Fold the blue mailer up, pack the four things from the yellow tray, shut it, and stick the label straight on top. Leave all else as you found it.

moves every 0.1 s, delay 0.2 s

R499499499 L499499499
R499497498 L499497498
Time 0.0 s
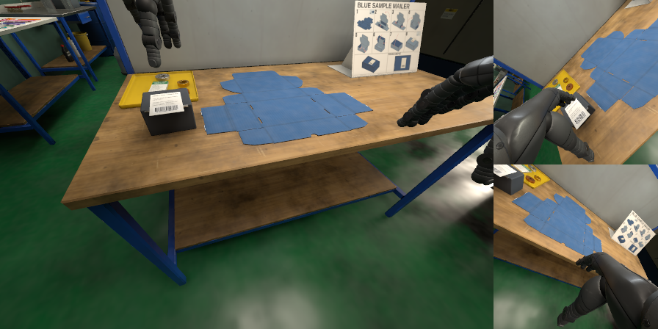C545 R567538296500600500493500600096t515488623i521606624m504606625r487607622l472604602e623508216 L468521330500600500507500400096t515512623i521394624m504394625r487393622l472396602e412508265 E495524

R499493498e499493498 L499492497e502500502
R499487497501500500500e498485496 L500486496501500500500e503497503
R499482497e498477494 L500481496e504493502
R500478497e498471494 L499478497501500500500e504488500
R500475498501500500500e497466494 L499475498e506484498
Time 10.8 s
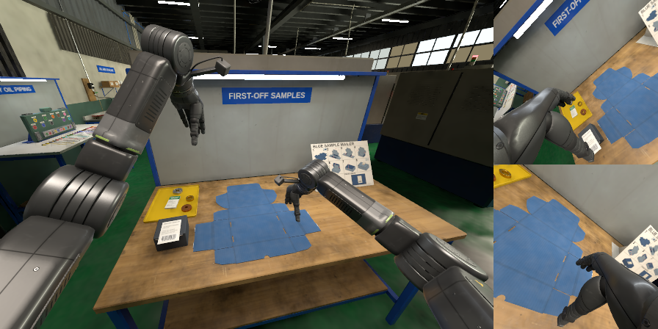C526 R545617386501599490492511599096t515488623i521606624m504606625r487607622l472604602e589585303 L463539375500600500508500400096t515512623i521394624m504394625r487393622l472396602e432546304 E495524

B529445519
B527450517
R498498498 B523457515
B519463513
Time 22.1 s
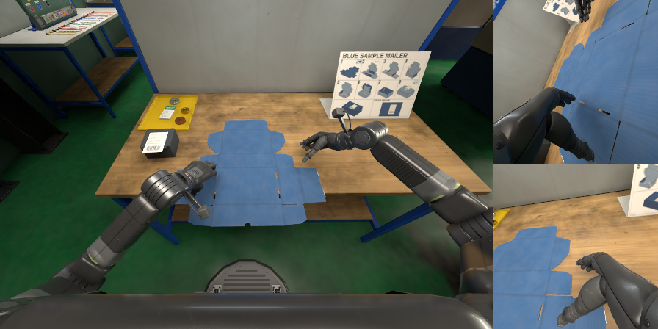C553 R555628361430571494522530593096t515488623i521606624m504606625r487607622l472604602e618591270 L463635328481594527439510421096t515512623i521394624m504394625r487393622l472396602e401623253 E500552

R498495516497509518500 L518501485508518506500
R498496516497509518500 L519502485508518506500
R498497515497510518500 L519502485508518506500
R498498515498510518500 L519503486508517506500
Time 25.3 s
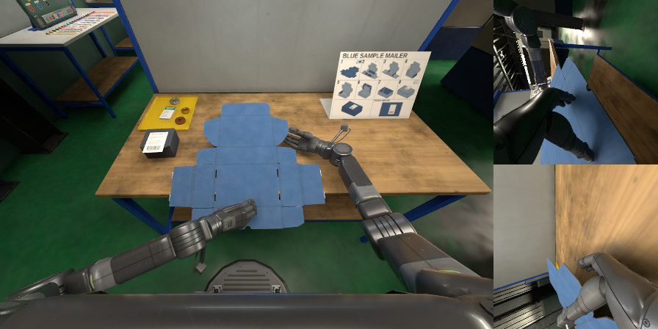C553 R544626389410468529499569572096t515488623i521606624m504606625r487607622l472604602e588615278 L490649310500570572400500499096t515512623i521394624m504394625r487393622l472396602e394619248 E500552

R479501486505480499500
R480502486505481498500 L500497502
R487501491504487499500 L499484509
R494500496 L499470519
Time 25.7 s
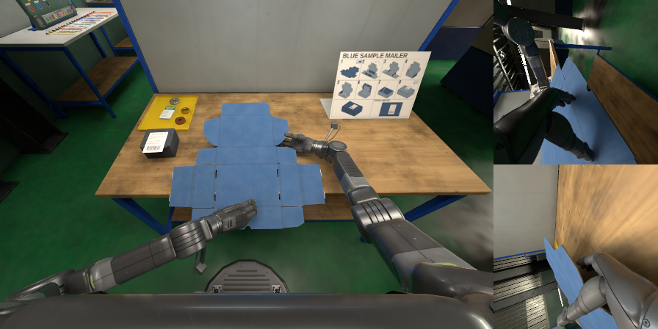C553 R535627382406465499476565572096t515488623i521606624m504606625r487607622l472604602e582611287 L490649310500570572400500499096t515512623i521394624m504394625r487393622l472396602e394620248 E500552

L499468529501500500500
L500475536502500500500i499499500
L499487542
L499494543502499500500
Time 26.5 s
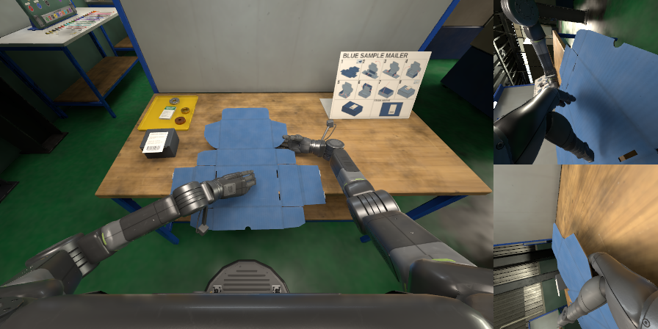C553 R532628380406466491470563571096t515488623i521606624m504606625r487607622l472604602e579608290 L490639333499567574400500498096t515512623i521396625m504394625r487393622l472396602e397615265 E500552

R501498492506496496500 L499516504
R501498486510492492500 L498511502i502497499
R501499483513489490500i500496502 Li503496499
R501499482514488489500
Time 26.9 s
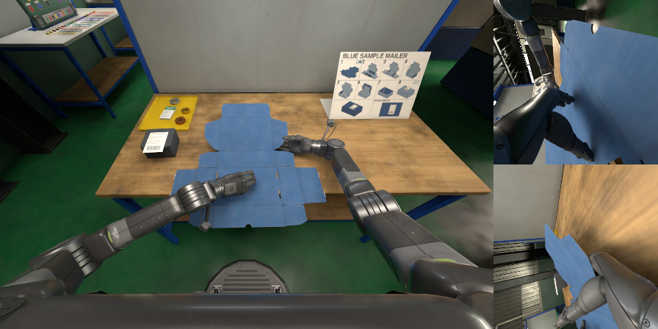C553 R533627379406469487470561573096t515488623i521609623m504606625r487607622l472604602e579608291 L490645336501567574400502499096t514512623i518397625m504394625r487393622l472396602e398616266 E500552

R500499482515488490500i500494502 Li504497499
R500499482515489491500i500494502 Lt502500500i505498499
R500500482515489491500i500494502
R500500483516489492500e510497498 Li506498500
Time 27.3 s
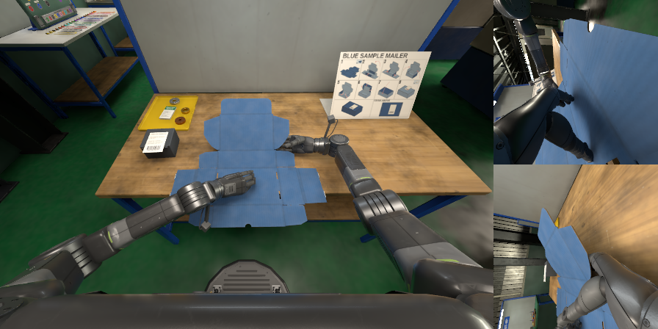C553 R533628372406485471467553578096t515488623i521608623m504606625r487607622l472604602e583607290 L490645337501567574400502499096t514512623i518394624m504394625r487393622l472396602e398616265 E500552

R500500484516489493500i500494502
R501501485516489494500 Lt503500500i507498499
R500501486517489495500 Li507499500
R501501487518489496500 Li507500500
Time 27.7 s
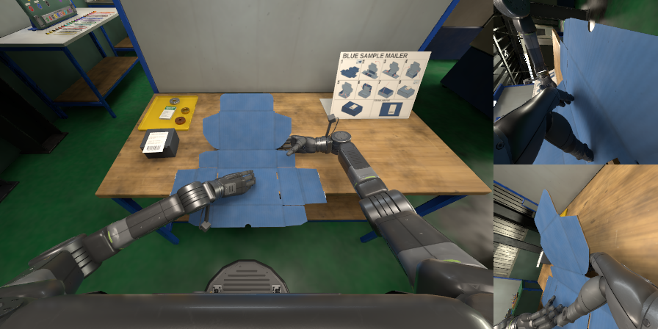C553 R533629365411505455460538583096t515488623i521606624m504606625r487607622l472604602e586606289 L490645337501567574400502499096t514512623i518393623m504394625r487393622l472396602e398616266 E500552

R500501488518490496500 Li508501501
R501501490518490497500i500494502
R501501490518490498500i500493502 Li508502501
R501499491518490498500i500492502
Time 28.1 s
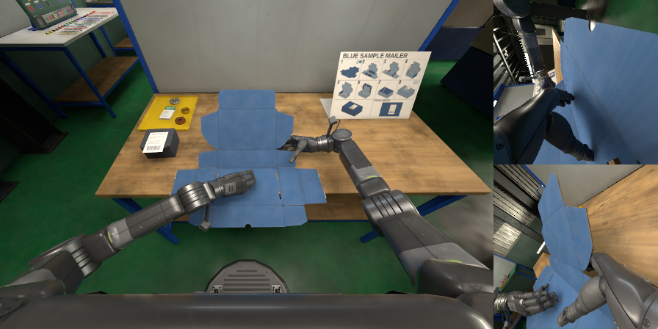C553 R534631360418522447451521584096t515488623i521606624m504606625r487607622l472604602e587606289 L490645337501567575400502499096t515512623i520392623m504394625r487393622l472396602e398616266 E500552

R501499492518490498500i500492502
R501499493518489498500i500492502 Li507503501
R501500494517489497500i500490503 Lt502499500
R501500495517488496500i500489503 Li507504502
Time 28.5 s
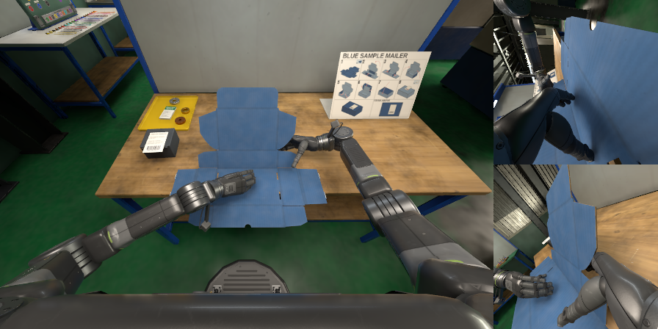C553 R535631357427538444440503580096t515488623i521604624m504606625r487607622l472604602e587606289 L490645337501567575400503499096t515512623i521392623m504394625r487393622l472396602e398616265 E500552

R501500496516487495500 Lt502498500
R501500497516487495500i500491502
R501500497515487495500 Lt502497501i507505502
R502500497514488494500 Lt503497501
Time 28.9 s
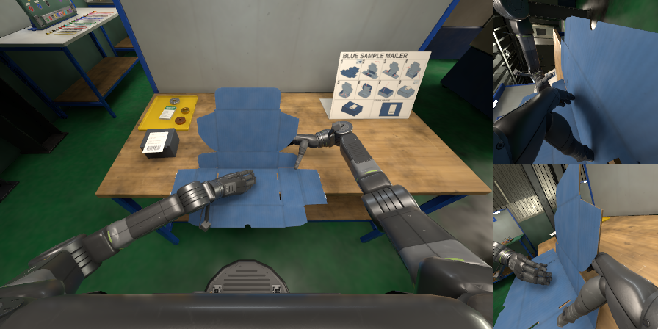C553 R536631356438554444428490569096t515488623i520601626m504606625r487607622l472604602e587604291 L490645337501567575400503499096t515512622i521392623m504394625r487393622l472396602e398616265 E500552

R501500498510492496500 Lt502497501i506506502
Ri501493501 Li506506502
Li506507502
hold
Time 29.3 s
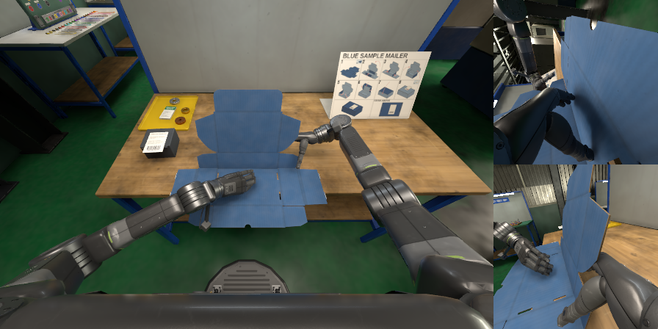C553 R537632356448567446420484558096t515488623i520600626m504606625r487607622l472604602e587601294 L490644337501567575400503499096t515511623i521392623m504394625r487393622l472396602e398616265 E500552

Ri502494502 Lt502497501i506507503
Ri502493502 Li506508503
hold
Lt503498500i506508502
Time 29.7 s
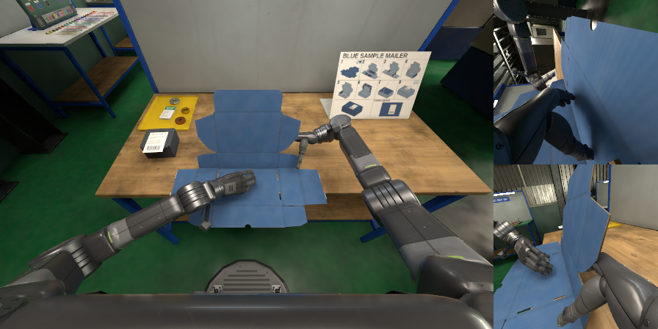C553 R537632356448567447420484557096t515488623i520599626m504606625r487607622l472604602e586601294 L490644337501567575400503499096t515510623i521393623m504394625r487393622l472396602e398616265 E500552

Li506508502
Ri501494501 L498507499i506509502
R501500498502498498500 Lt503497501
R501500498507494496500i501495501 Lt503498501i505511504
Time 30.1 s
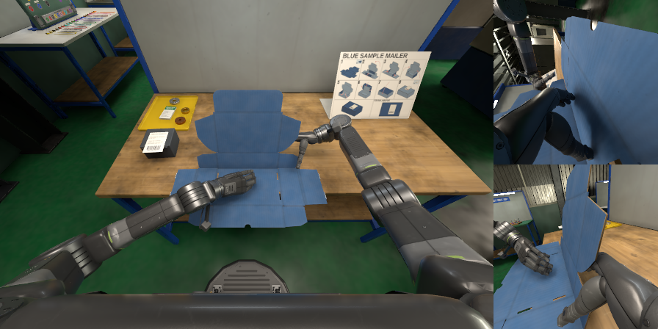C553 R537632356448567447420484557096t515488623i521598626m504606625r487607622l472604602e586601294 L490644337501567575400503499096t515510623i521393623m504394625r487393622l472396602e398616265 E500552

R501499498512490493500i501494501 Li505514504
R501498497515489492500i501494501
R501498497516489492500
R501499497516489492500 Li505513503
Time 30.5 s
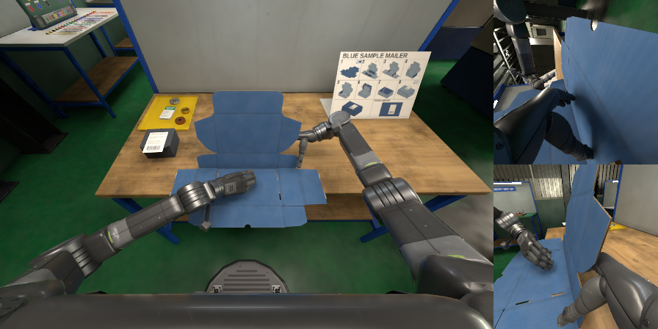C553 R537632356457575450414483549096t515488623i521599626m504606625r487607622l472604602e587600294 L491644337501567575400503499096t515510623i521394624m504394625r487393622l472396602e398616266 E500552

R500499497516489491500 Li505514504
R500498496516490491500i501493502e510496497 Li504515504
R500498496516490491500
R500498496516489492500 Li504514503
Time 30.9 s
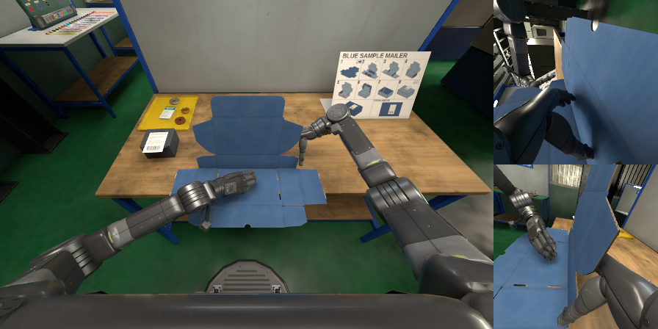C553 R538631356470587461408484535096t515488623i521599626m504606625r487607622l472604602e589599294 L491644337502567575400503499096t516510623i521395624m504394625r487393622l472396602e398616266 E500552

R500499496515489492500 Lt502499500
R500498497515489492500
R501498496516489492500i501496501
R501498495516489492500i501497500
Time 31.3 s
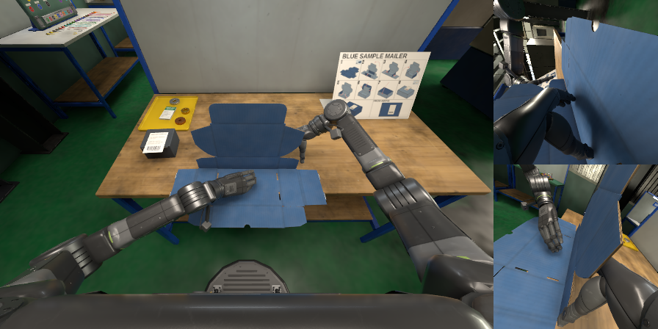C553 R539631355486597480402489517096t515488623i521597627m504606625r487607622l472604602e592598292 L491645337502567575400503499096t516509623i521396625m504394625r487393622l472396602e398616266 E500552

R501500492514490493500i501498500 Li504514503
R501502486512492494500i501498500
R505505484507497496500i501499500
R513506494498504497500
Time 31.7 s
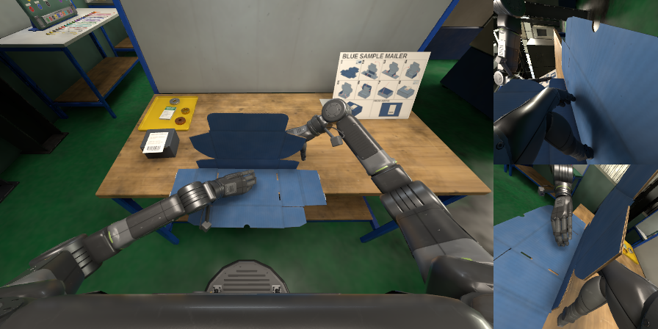C553 R540630354497600499400497502096t515488623i520597626m504606625r487607622l472604602e596598290 L491645337502567575400503499096t515509623i521396625m504394625r487393622l472396602e398616266 E500552

R522507506490510498500i502497501 Li504514503
R526508513486513499500
R528510512486514499500i502496501 Lt502499500
R531515507488516498500
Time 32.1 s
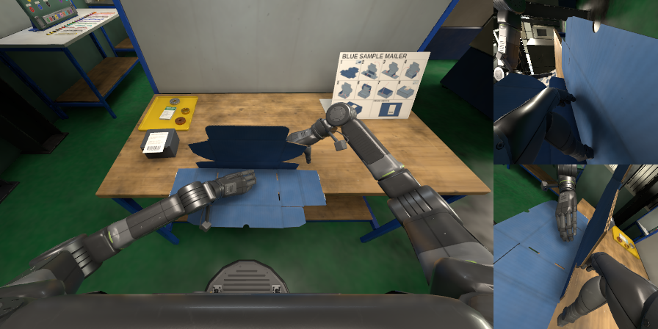C553 R545632353500600496400501509096t515488623i520598626m504606625r487607622l472604602e599599287 L491645337502566575400503499096t516509623i521397625m504394625r487393622l472396602e398616266 E500552

R529516499493515497500
R522513488499510498500
R510506480505502500500
R499500479510495500500
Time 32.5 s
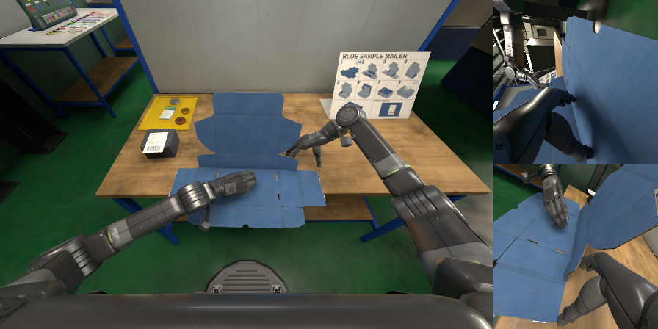C553 R557638354500598482404505528096t515488623i522595627m504606625r487607622l472604602e601597287 L491644337502567575400503500096t516509623i521398625m504394625r487393622l472396602e398616266 E500552

R492497483513490501500i500501500
R488496488514487501500i500501500 Li505512503
R486496492513486501500
R483494494512485500500
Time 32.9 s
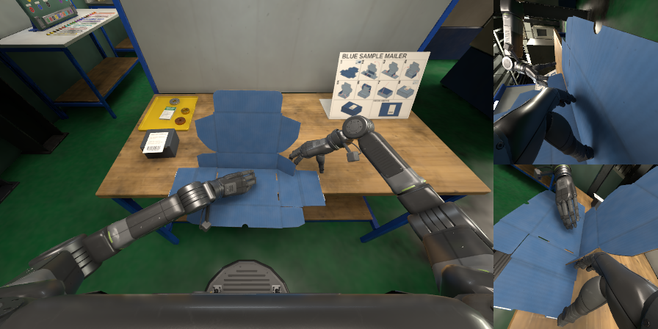C553 R556638347500600496402501521096t515488623i522595627m504606625r487607622l472604602e607600278 L491644337502566575400503499096t516509623i521399625m504394625r487393622l472396602e397616266 E500552

R478494492511486499500i500507499m501501500 Li505510502
R472494489510489499500i500509498
R467497490510493499500i499508498 Lt501499500
R464502497509497500500i499504499
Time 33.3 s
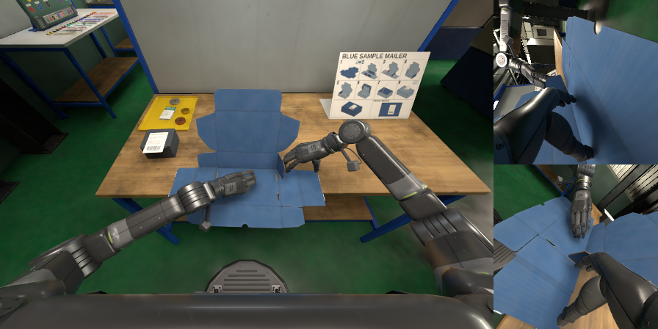C553 R551636345500599510400499505096t515488623i522597626m503606625r487607622l472604602e608601275 L491644337502566575400503499096t516509623i521399626m504394625r487393622l472396602e398616266 E500552

R465509506506499500500
R469514516 Lt501500500i505510502
R476515521498500500500
R485511521494500500500r500502499
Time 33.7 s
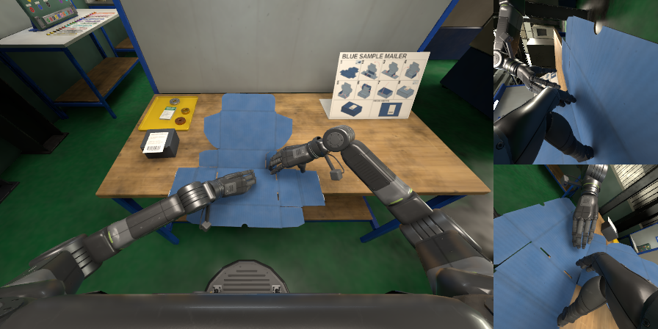C553 R537637345500597522400500499096t515488623i521604625m504606625r488605622l472604602e605605276 L491644337502566575400503499096t516508623i521400626m504394625r487393622l472396602e398616266 E500552

R494501514492500500500 Li505510502
R502484502494500500500 Li505509502
R506467491
R506454486
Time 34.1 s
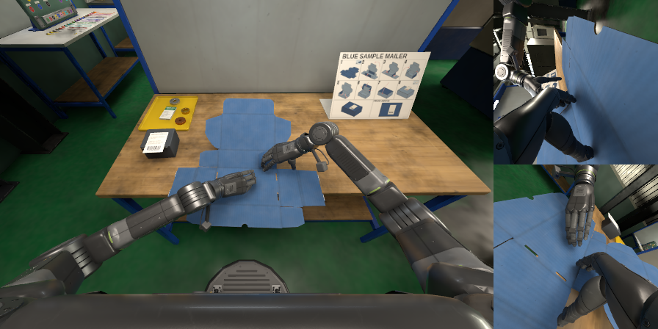C553 R532641350500599516400500499096t515488623i521604625m504607625r488607621l472604602e596606283 L491644337502566575400503499096t516509622i521400626m504394625r487393622l472396602e398616266 E500552

R503456487
R501472493
Rr500500501
Li505510502
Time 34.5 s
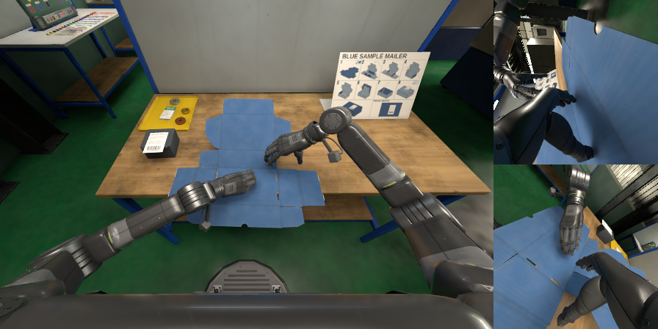C553 R534626346500599514400500499096t515488623i521604625m504607625r488607621l472604602e600601284 L491644337502566575400503499096t516509622i521400626m504394625r487393622l472396602e398616266 E500552

hold
Rr500499500 Li505509502
hold
Li506509502
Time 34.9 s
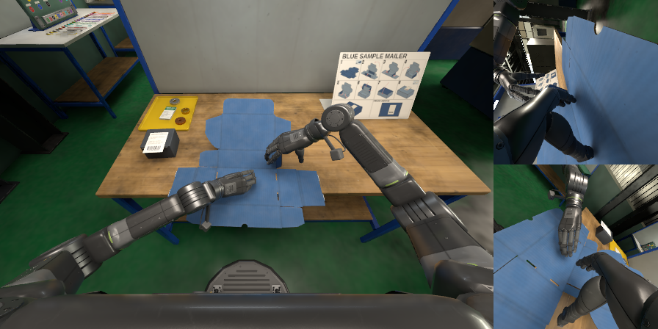C553 R534623346500599514400500499096t515488623i521604625m504607625r488607622l472604602e601600284 L491644337502566575400503499096t516509622i521400626m504394625r487393622l472396602e398616266 E500552

hold
R500501502
hold
R499500501
Li505510502
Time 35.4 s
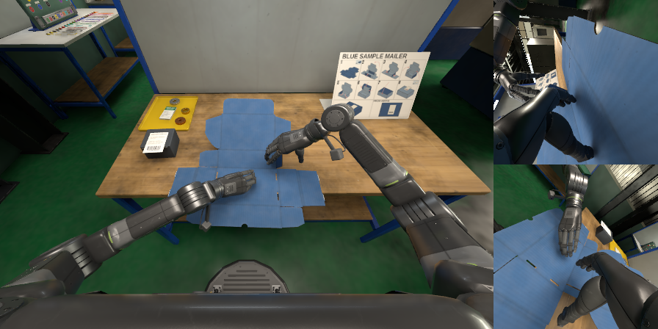C553 R534624346500599514400500499096t515488623i521604625m504607625r488607622l472604602e601600285 L491644337502566575400503499096t516508623i521400626m504394625r487393622l472396602e398616266 E500552

hold
hold
hold
Li506511502
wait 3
Li505511503
hold
Li506509502
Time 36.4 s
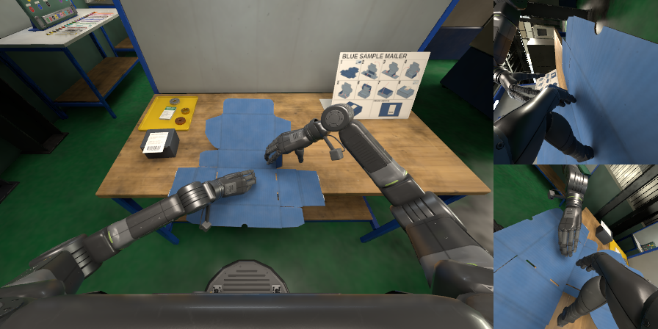C553 R534624346500599514400500499096t515488623i521604625m504607625r488607622l472604602e600600285 L491644337502566575400504499096t516509622i521400626m504394625r487393622l472396602e398616266 E500552

Li506508501
Li506507501
Li506506501
hold
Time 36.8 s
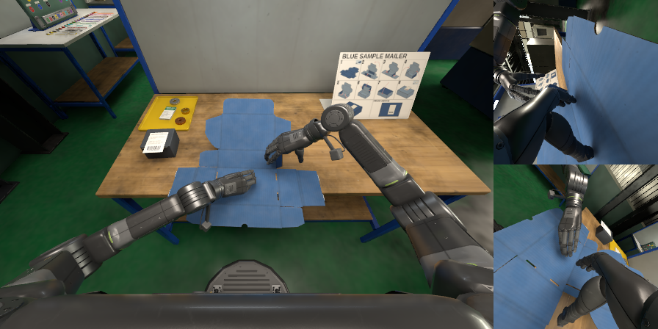C553 R534624346500599514400500499096t515488623i521604625m504607625r488607622l472604602e601600285 L491644337502566575400503499096t516508623i521400626m504394625r487393622l472396602e398616266 E500552

Li506507502
Li506508502
Li506509502
hold
hold
Li506510502
hold
hold
Li506510502
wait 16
L496508502 B499500500
L496508504 B496500499
L496509507i506510502 B494501499
L497509508 B492501499
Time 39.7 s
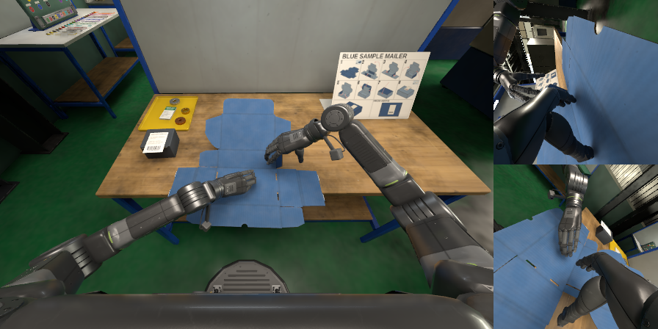C553 R534624346500599514400500499096t515488623i521604625m504607625r488607622l472604602e601600284 L491644337502566575400504499096t516509622i521400626m504394625r487393622l472396602e398616266 E500552

L497509510 B490501498
L496509512 B488501498
L496509514 B487502498
L496509515499498504500 B486502498
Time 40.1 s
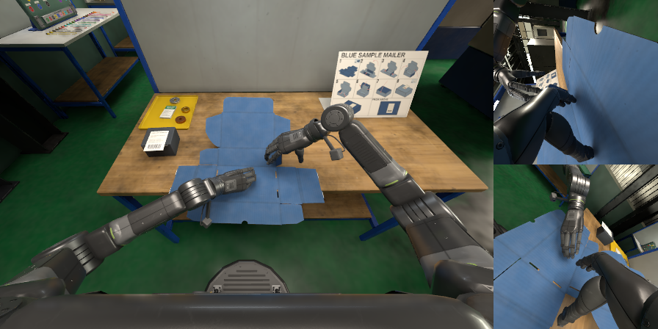C553 R534624346500599514400500499096t515488623i521604625m504607625r488607622l472604602e601600284 L491644340502566575400504499096t516509622i521400626m504394625r487393622l472396602e399615268 E500552

L496509516 B485502497
L496509517i505510502 B484502497
L496509517 B484502497
L496509517 B484502497
